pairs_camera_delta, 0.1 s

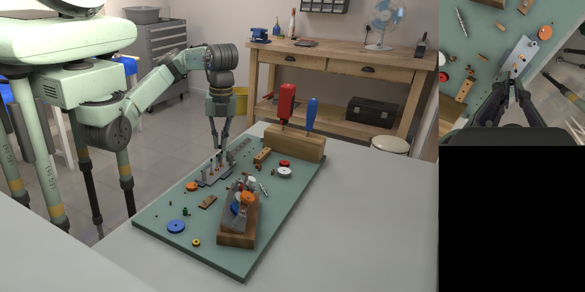R 1 -10 917, -2 88 47, -100 0 -5, 8. Base. Camera 1384, 1 -88 -47

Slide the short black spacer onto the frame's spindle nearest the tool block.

position x=+5 y=+4 z=+9 rotation rx=+0.4 ry=-0.8 rz=-1.0 grip=-8
